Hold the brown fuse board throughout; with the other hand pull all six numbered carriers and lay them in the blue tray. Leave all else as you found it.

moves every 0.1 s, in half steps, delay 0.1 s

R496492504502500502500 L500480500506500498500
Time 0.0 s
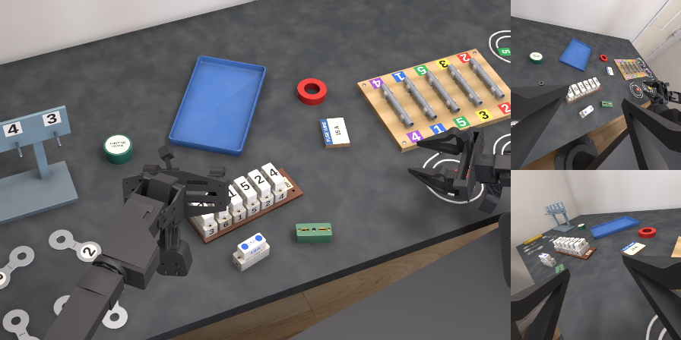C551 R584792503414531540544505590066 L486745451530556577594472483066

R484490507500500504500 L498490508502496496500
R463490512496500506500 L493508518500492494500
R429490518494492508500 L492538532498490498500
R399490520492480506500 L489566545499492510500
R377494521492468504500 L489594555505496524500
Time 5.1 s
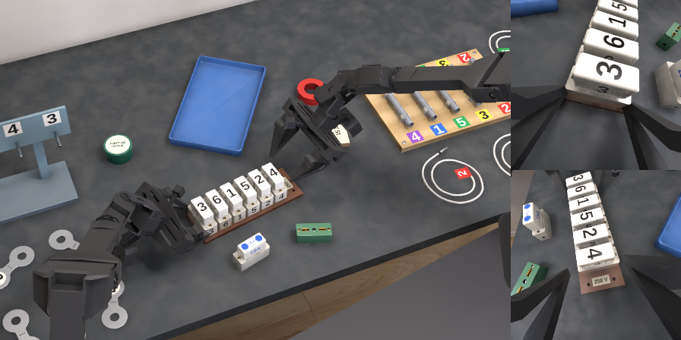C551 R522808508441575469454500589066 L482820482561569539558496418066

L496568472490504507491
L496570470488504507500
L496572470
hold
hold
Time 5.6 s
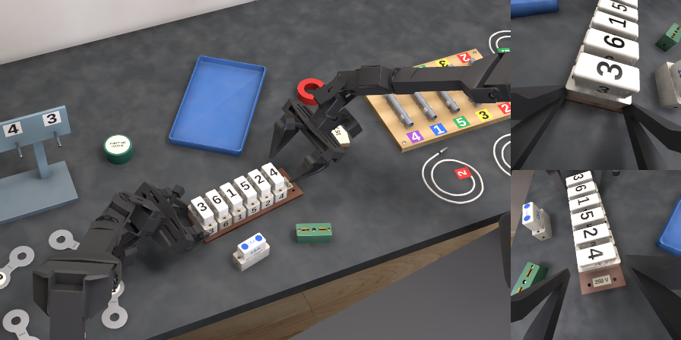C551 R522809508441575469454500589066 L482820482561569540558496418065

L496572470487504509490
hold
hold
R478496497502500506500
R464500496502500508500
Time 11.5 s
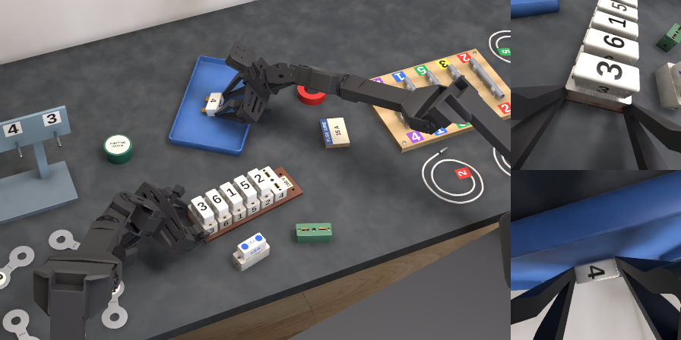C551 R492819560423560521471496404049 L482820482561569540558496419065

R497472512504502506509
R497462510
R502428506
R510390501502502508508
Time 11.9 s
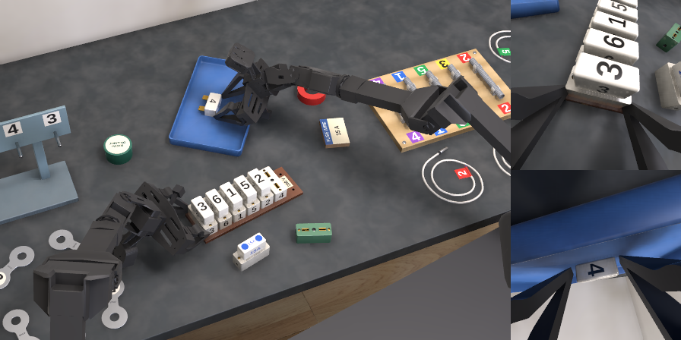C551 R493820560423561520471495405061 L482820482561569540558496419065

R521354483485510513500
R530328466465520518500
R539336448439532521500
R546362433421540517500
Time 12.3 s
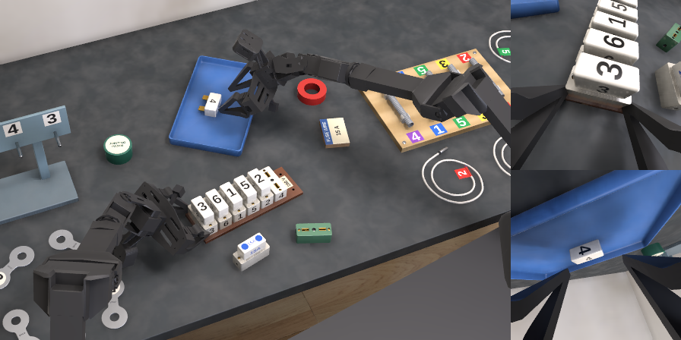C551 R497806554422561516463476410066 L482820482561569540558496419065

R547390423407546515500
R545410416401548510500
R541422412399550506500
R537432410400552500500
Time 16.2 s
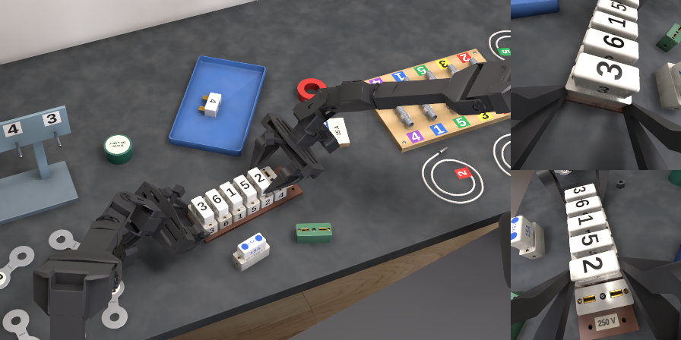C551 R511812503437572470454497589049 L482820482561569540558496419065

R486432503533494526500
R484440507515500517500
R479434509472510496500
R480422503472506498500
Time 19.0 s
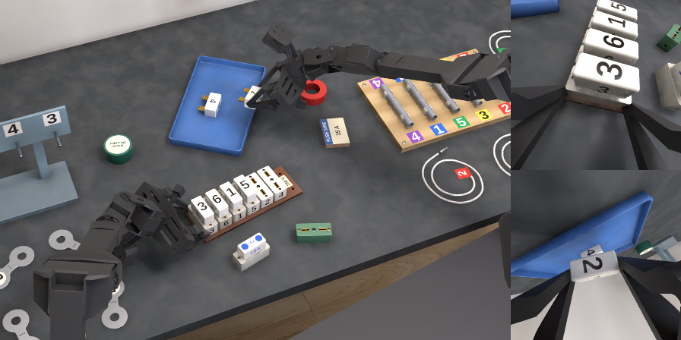C551 R508810556424561520465486407049 L482820482561569540558496419065

R423528518518490503500
R425496512
R429476510506496506500
R437468508
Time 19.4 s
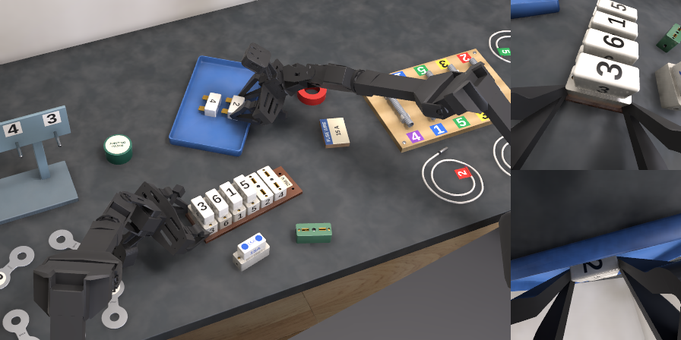C551 R498819559424561521469494405049 L482820482561569540558496419065

R447470509504496504500
R458472506
R468474504
R476474501
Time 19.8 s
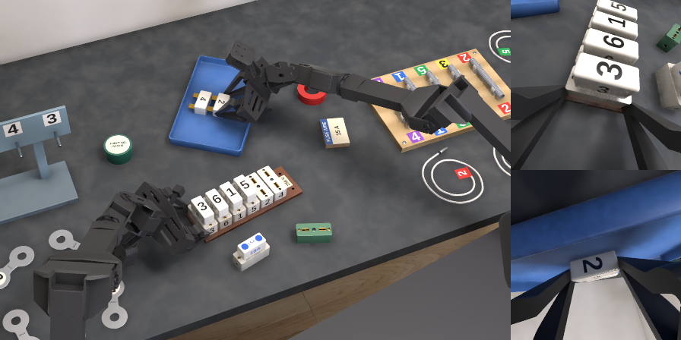C551 R492819561423561520470494405049 L482820482561569540558496419065

hold
hold
hold
R488470499504500506510
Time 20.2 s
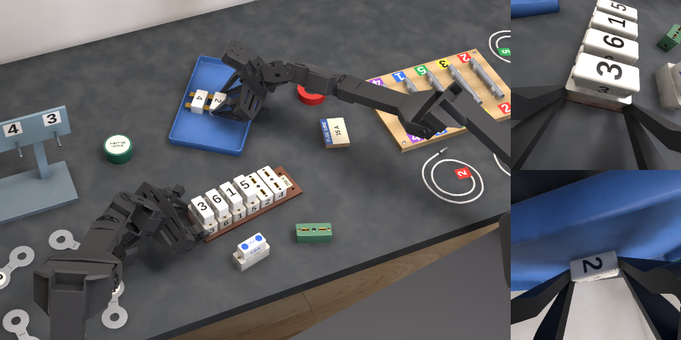C551 R491819561423561520471495405049 L482820482561569540558496419065

R490462499504500506509
R494430494506500508500
R501396486502502508508
R508352468485508513500
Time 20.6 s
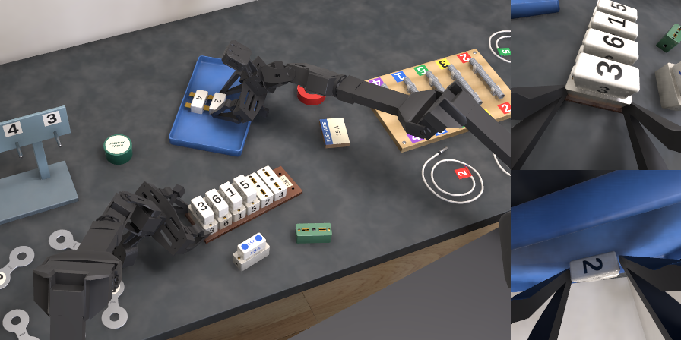C551 R491820561424561520470494405058 L482820482561569540558496419065

R515326449465518518500
R522336427439530521500
R529362414421538519500
R532392404407544515500
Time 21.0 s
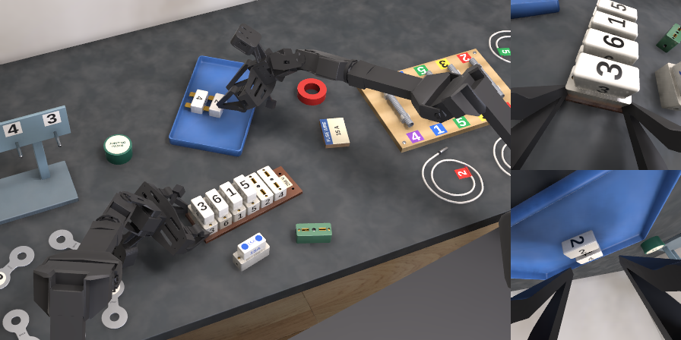C551 R496804553423562515459470414065 L482820482561569540558496419065

R532410402401546510500
R530422402399550506500
R528430401400550502500
R526438399402552496500
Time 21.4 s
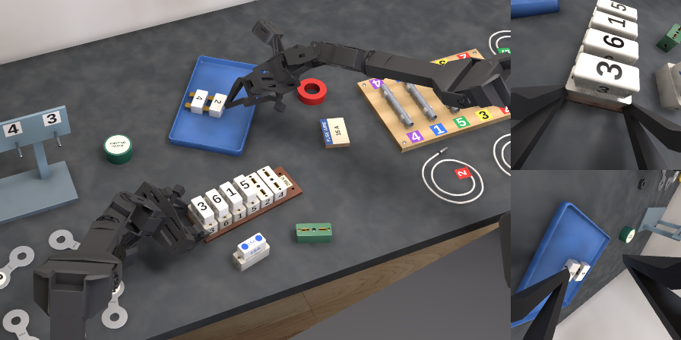C551 R502798538424565500441430460066 L482820482561569540558496419065

R524446399402552490500
R522454399403554484500
R520462399405556480500
R516470401407558475500
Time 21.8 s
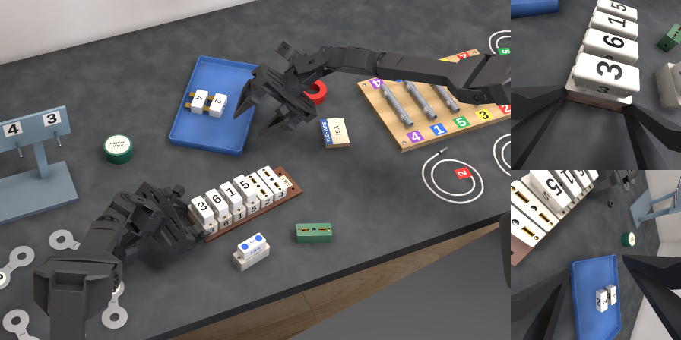C551 R507797523428568485431432524066 L482820482561569540558496419065

R514480403410558471500
R507504406412558465500
R503524414420556463500
R490522433440544470500
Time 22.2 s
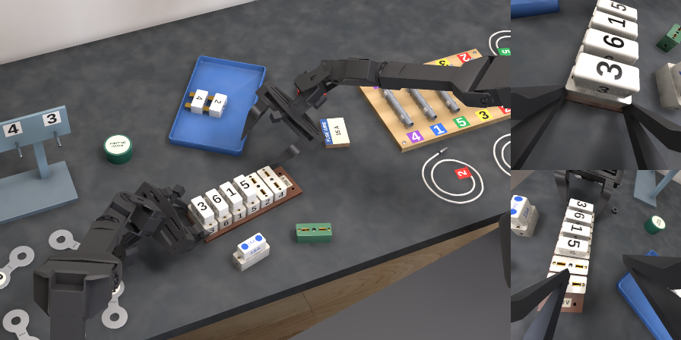C551 R510801507436571471442480579066 L482820482561569540558496419065

R481518455459530482500
R477510475478518491500
R477496489
hold
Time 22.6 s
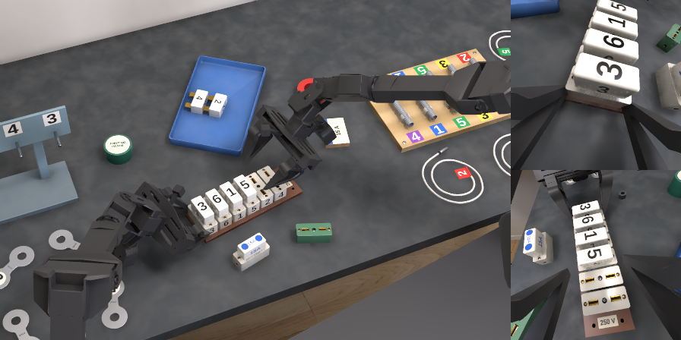C551 R508807501439572466452501588066 L482820482561569540558496419065

hold
hold
hold
R476490497502500506500
R466502492502498506500
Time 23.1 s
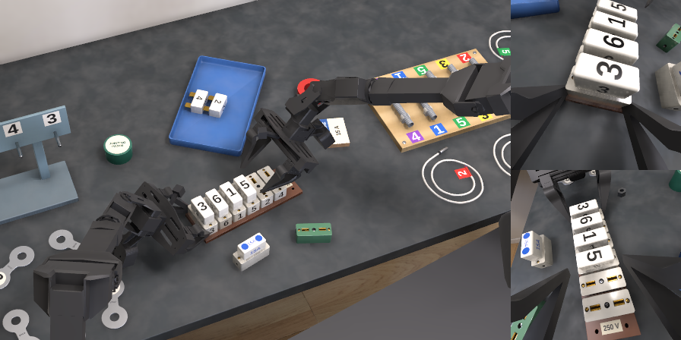C551 R508807501439572467453501588066 L482820482561569540558496419065

R463508488
R465504486
R471496488
R476490495504498508476
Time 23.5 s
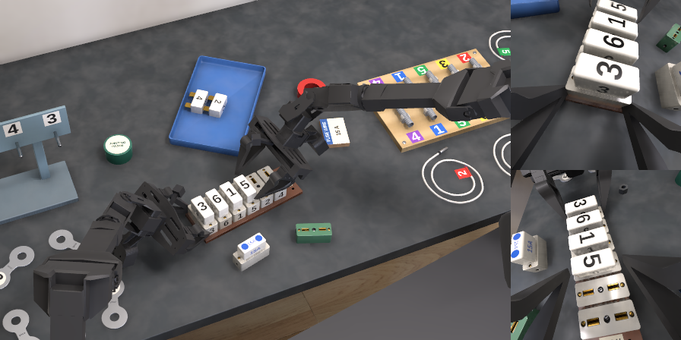C551 R504812499439572466453502588066 L482820482561569540558496419065

hold
R484480499
hold
R482474501500500506500
R478448507486506505500
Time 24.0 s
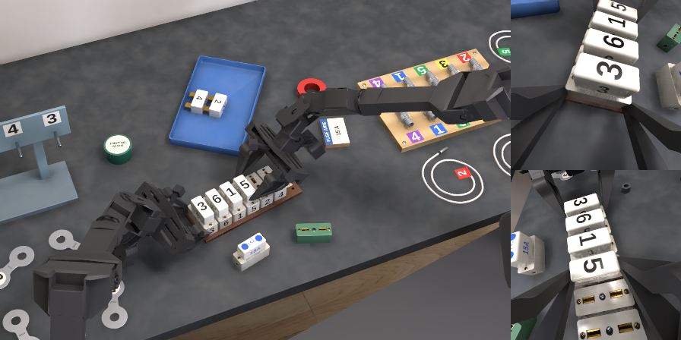C551 R504813499439572466452501588049 L482820482561569540558496419065

R471422510480508505490
R475410509509504523500
R482408505540498538500
R480410507515502525500
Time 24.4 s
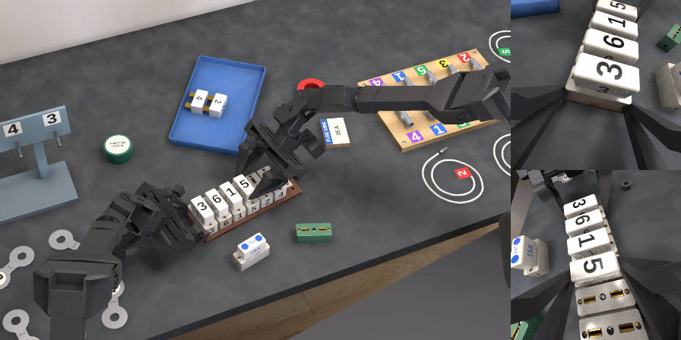C551 R504812499440571463452505588049 L482820482561569540558496419065

R475414509476510503500
R478410505495504512500
R484416505534496530500
R481426509515500521500
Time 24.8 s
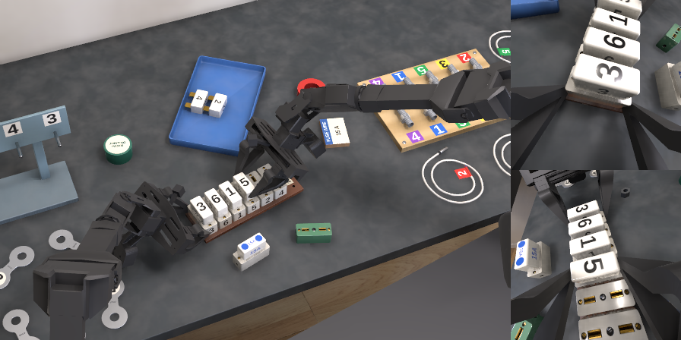C551 R504810498439570464453505588049 L482820482561569540558496419065

R477418511472508500500
R478406505472506500500
R480414501503500514500
R490446493523496519500
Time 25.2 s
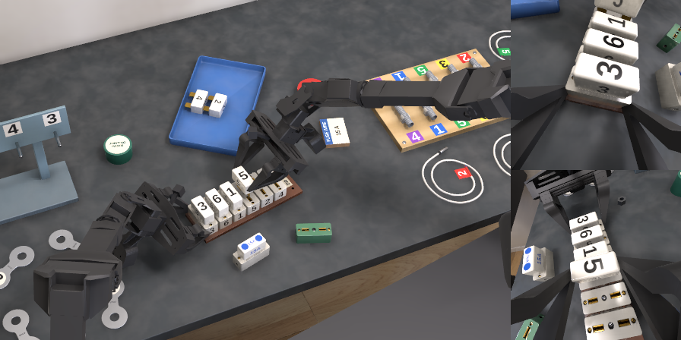C551 R502804500437568462455507589049 L482820482561569540558496419065

R492448492523496517500
hold
hold
R493450510517492515500
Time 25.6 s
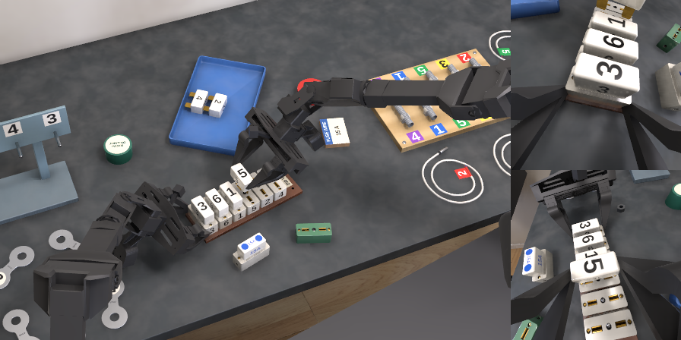C551 R502804499435568467454499589049 L482820482561569540558496419065

R493448522531482522500
R485452543556466531500
R478458563576454538500
R471460580594446543500
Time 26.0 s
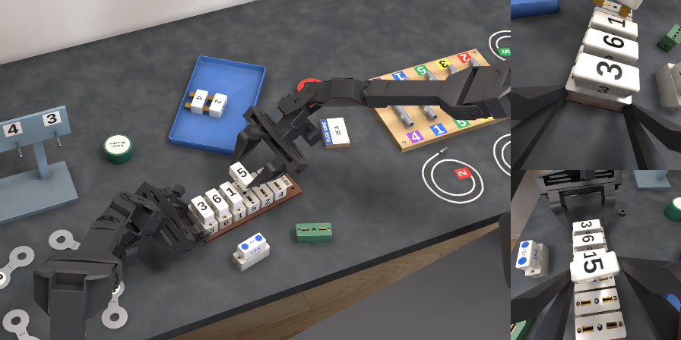C551 R502804501434569470442479579049 L482820482561569540558496419065

R467464590604442542500
R467474592608440536500
R467476592610440532500
R465478592611440526500
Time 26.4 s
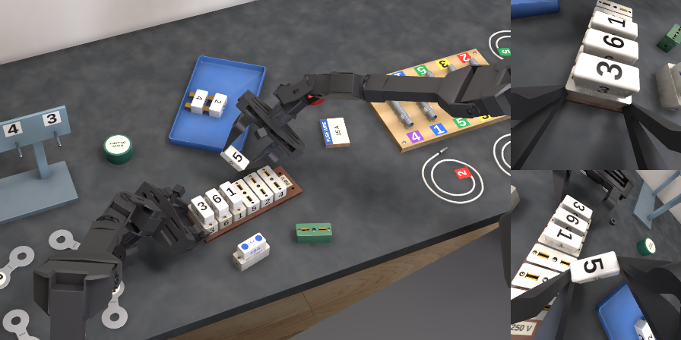C551 R498803514427567486431430520049 L482820482561569540558496419065

R465478594611442522500
R464482596613442517500
R462484598614442511500
R462492598614442505500
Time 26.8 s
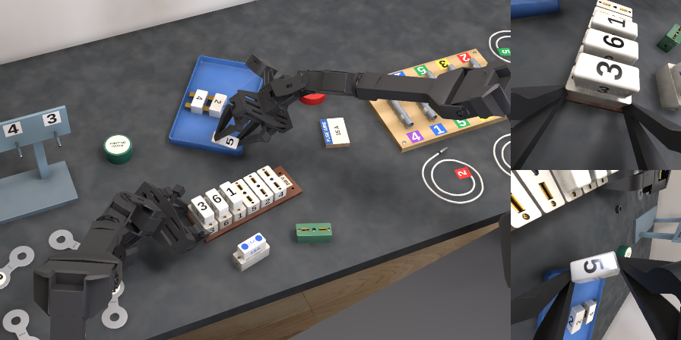C551 R494804526425566498440431460049 L482820482561569540558496419065

R462500596614444501500
R465512592608446496500
R465524584597454494500
R472528569568468496500
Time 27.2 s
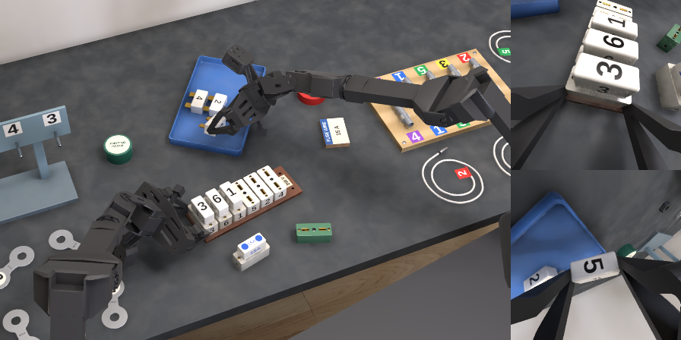C551 R489810539425565513462473412049 L482820482561569540558496419065

R479524553542484500500
R484510537
R488494527
R491480520
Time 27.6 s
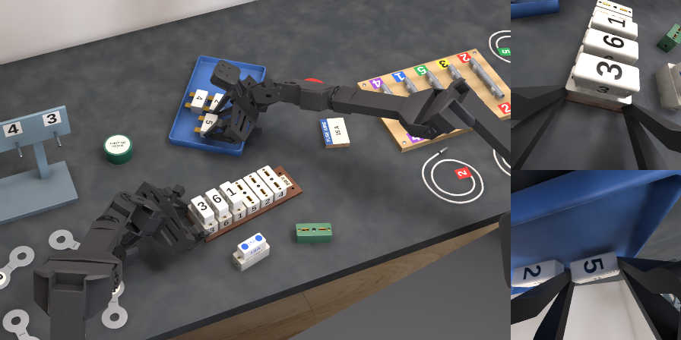C551 R487820545426564518471494404049 L482820482561569540558496419065

hold
R493472516
hold
hold
R495470514504502506510
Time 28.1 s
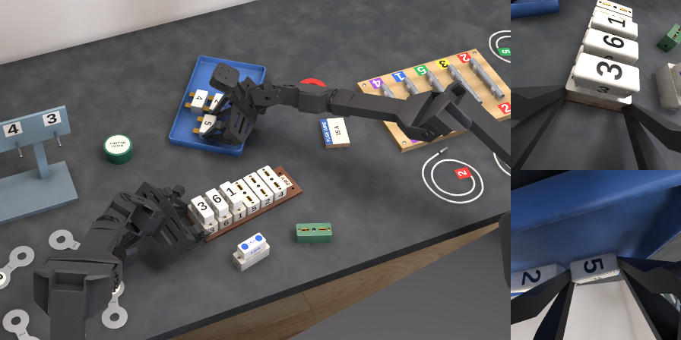C551 R486820545425563519472495404049 L482820482561569540558496419065

R497464512504502506509
R502434508
R508398500502504508507
R517354485487510513500
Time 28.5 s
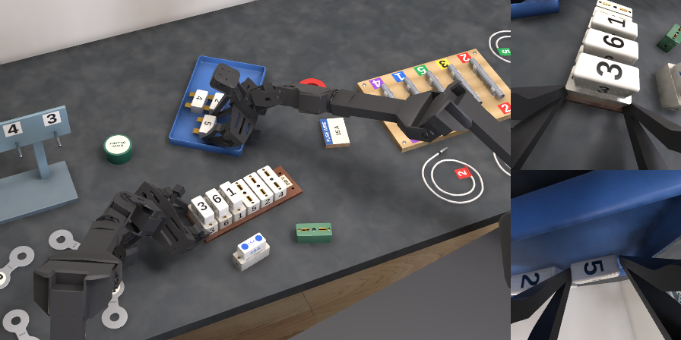C551 R487820545426564519471494404066 L482820482561569540558496419065

R524320471469520518500
R531324454443532521500
R538348440423542520500
R540378432407548517500
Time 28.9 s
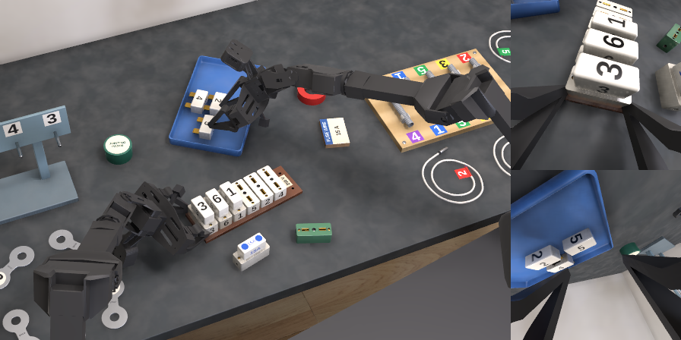C551 R492802538424564512458466416066 L482820482561569540558496419065

R538400426401552512500
R532414424397554508500
R529426422396556502500
R525436417396556496500
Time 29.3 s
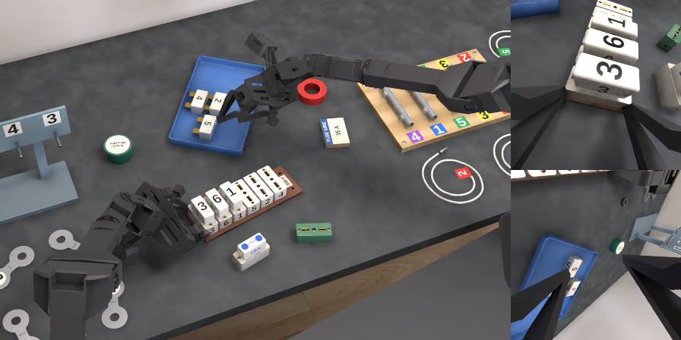C551 R498795526425566497438429467066 L482820482561569540558496419065

R523446415398556490500
R519456413401556486500
R517466413401558480500
R515490415401560472500
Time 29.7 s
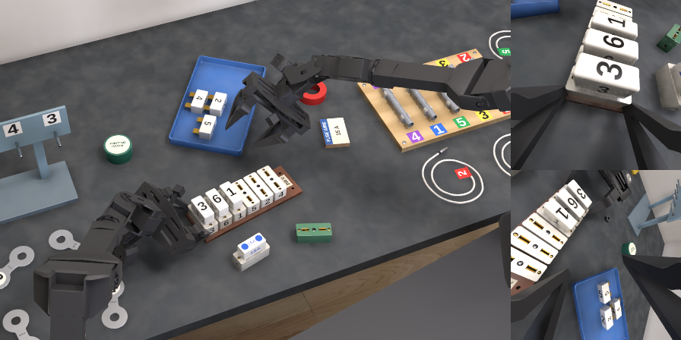C551 R503795513429568482430437534066 L482820482561569540558496419065

R509512418404560464500
R496518424412558465500
R484524433422554465500
R477530449441542475500
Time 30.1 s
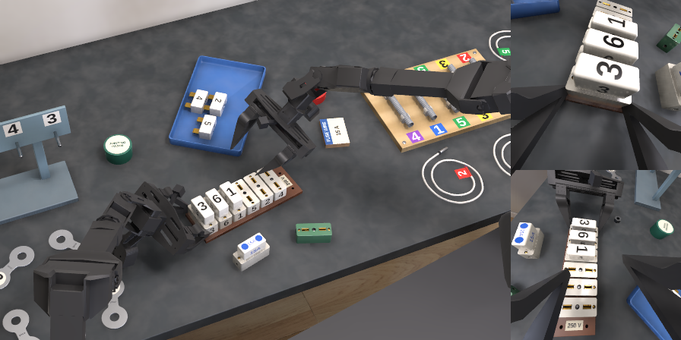C551 R504800502436570469442482580066 L482820482561569540558496419065

R472522464465528484500
R471508482482514495500
R474498493
R480488497
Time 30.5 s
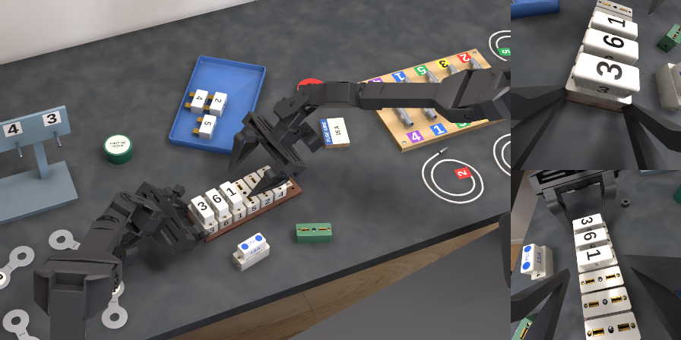C551 R502807497439571465451501587066 L482820482561569540558496419065

R484480497500502506500
hold
hold
R478490493
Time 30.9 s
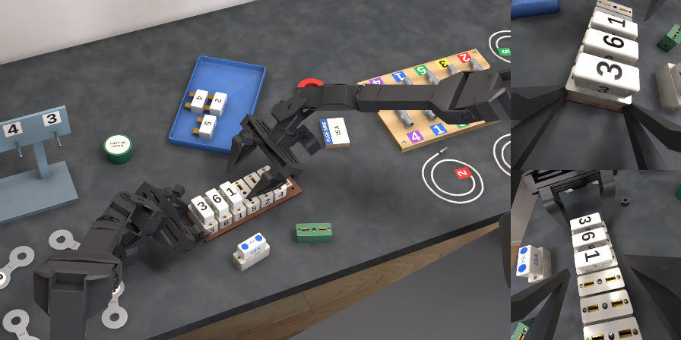C551 R501807497438570465452501588066 L482820482561569540558496419065

R471502488500500504500
R465508484
R467502484
R471494486
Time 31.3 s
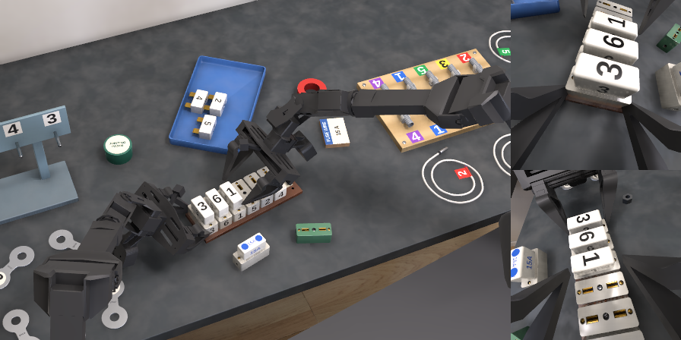C551 R498812496439571465452502588066 L482820482561569540558496419065

R476486493502500506476
hold
hold
R484478499
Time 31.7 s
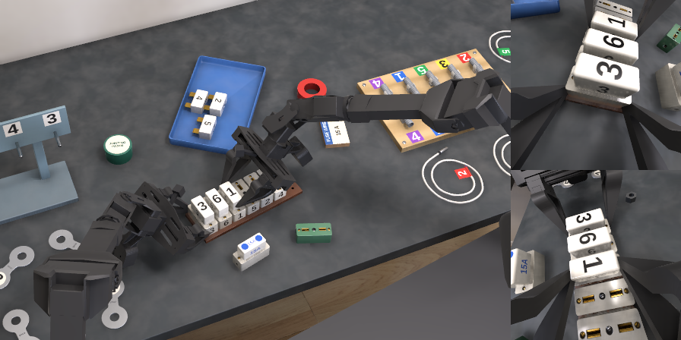C551 R497813495439571464452502587049 L482820483561569540559496419065

R482472499500502506500
R478444505486506505500
R471414508480508507490
R474402506509502525500
R478398503540496540500
R478402507515502525500
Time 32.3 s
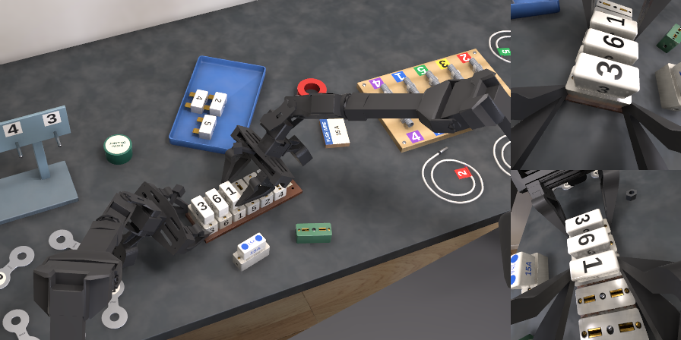C551 R497812495440570462452506587049 L482820483561569540558496419065

R475408509476510503500
R478404505495504514500
R480402505532496534500
R477410509515502525500
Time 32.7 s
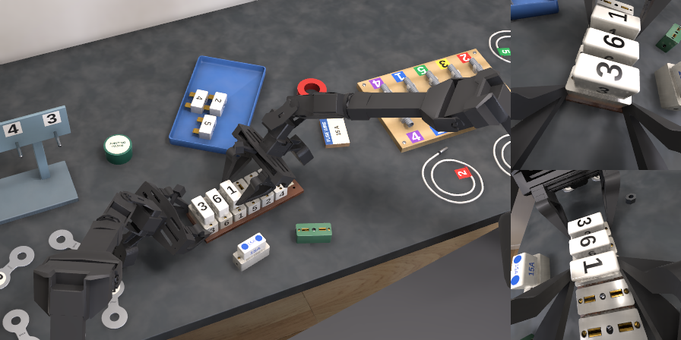C551 R498811495439570462452505588049 L483820482561568540558496419065

R473410510472510500500
R474400506472508502500
R478410499503498516500
R490444493523494519500
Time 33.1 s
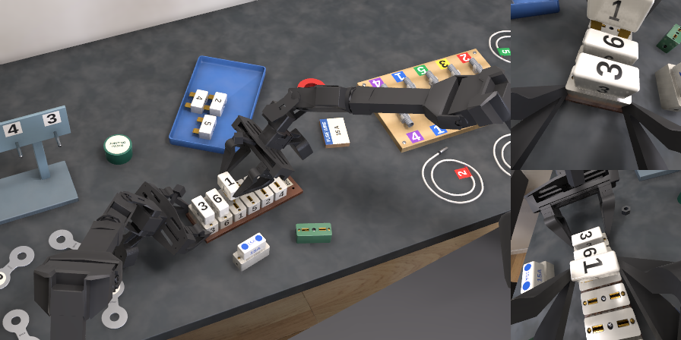C551 R496803495437567461455509589049 L482820483561569540559496419065

hold
hold
hold
R497448514517492515500
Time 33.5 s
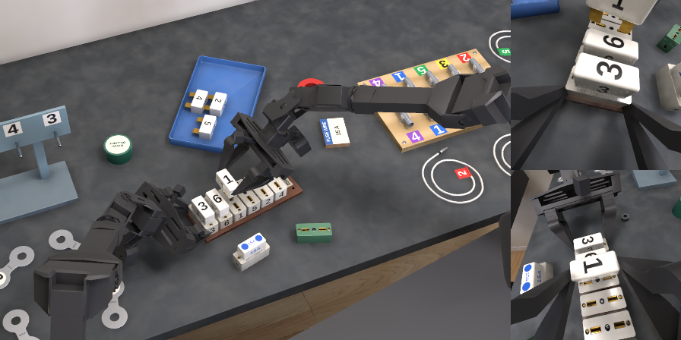C551 R496803495435567465452500588049 L482820483561569540559496419065

R502446532531484522500
R505444558552472531500
R509444589572462538500
R508454613588452541500
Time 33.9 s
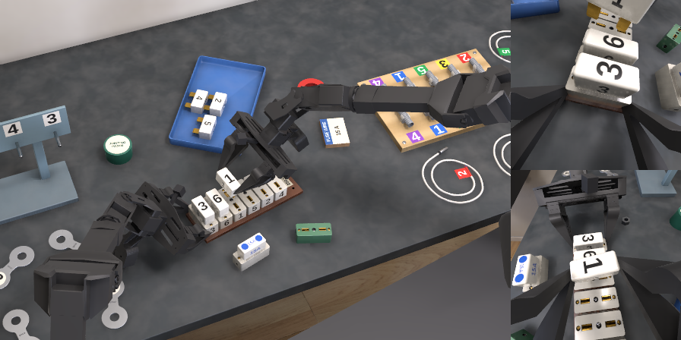C551 R496803498434568468442481579049 L482820483561569540559496419065

R507464627596448540500
R506466633598446536500
R506468635600446532500
R508474635601448526500
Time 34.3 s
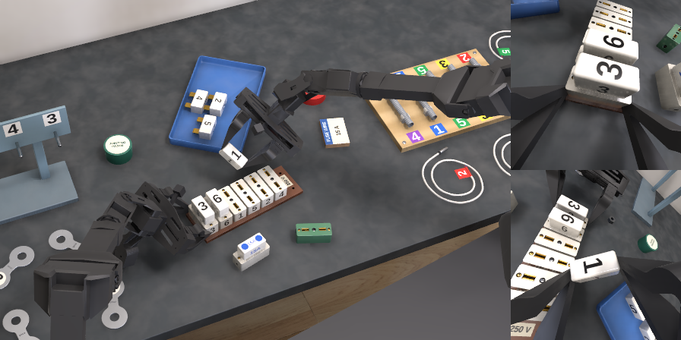C551 R499802516429568481431437536049 L482820483561569540559496419065

R510476635601448522500
R510476637601448518500
R510480639601448514500
R510484641602448508500
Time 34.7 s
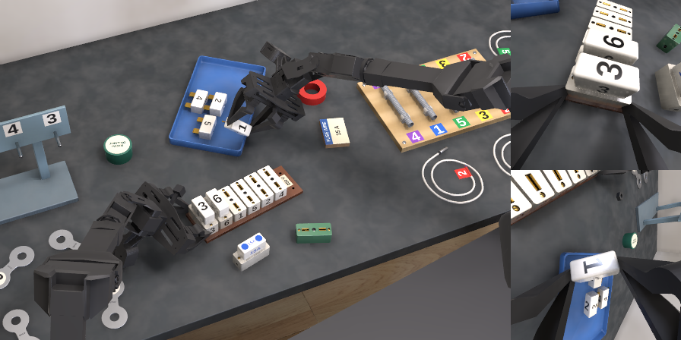C551 R501803536426567495436428473049 L482820483561569540559496419065

R512488641600448504500
R512494639600450500500
R512502635598450496500
R513512627588456495500
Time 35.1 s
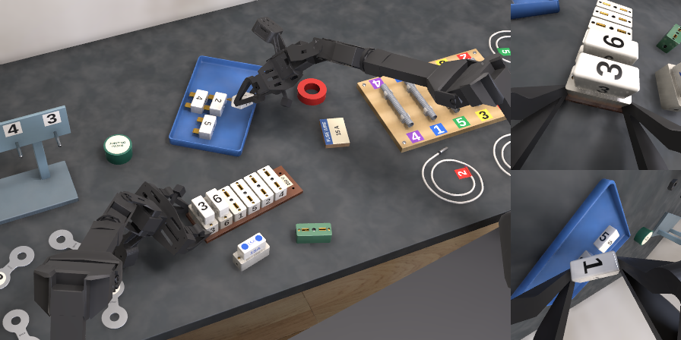C551 R504807556426566508454458422049 L482820483561569540559496419065

R509522615574462494500
R507524589552476497500
R502520564
R496506540516496503500
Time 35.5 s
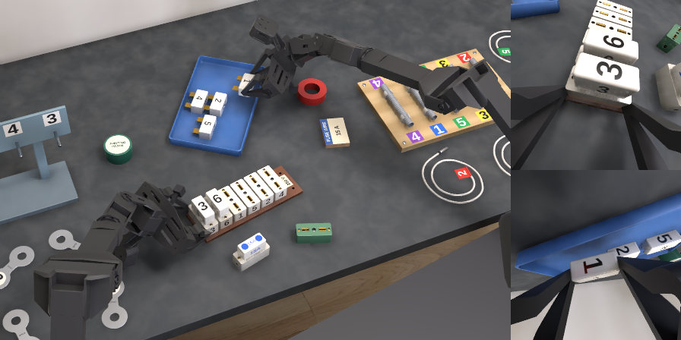C551 R507816572427566517471492405049 L482820483561569540559496419065

R493492526
hold
R493472514508500506500
hold
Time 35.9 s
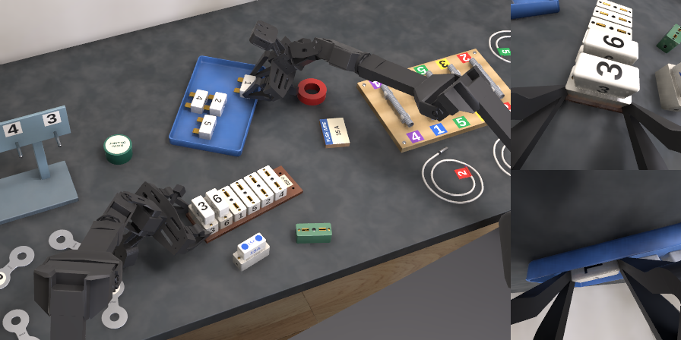C551 R507819574427565518472495404049 L482820483561569540559496419065

hold
R497472510504502504510
R500466508504502504509
R502434504504502506500
